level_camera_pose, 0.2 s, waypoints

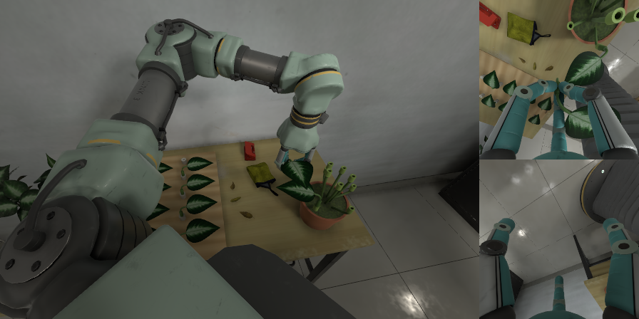R 476 498 -182, 0 100 0, -65 0 76, 142, tips 0 -82 147, 71 41 147, -71 41 147. L 129 402 366, -4 100 6, 93 6 -36, 5, tips 0 7 146, 10 -7 145, -10 -6 146. Base. Head 40 46. Camera 698, 0 72 69, 100 0 0
R619625204500600500435500576142t500500500i500500500m500500500 L532601342496600506593506464005t500500500i500500500m500500500 B500500500 E500500

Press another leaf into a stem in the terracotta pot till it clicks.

L550599334496600506582507443000t500487493i483510489m517511488
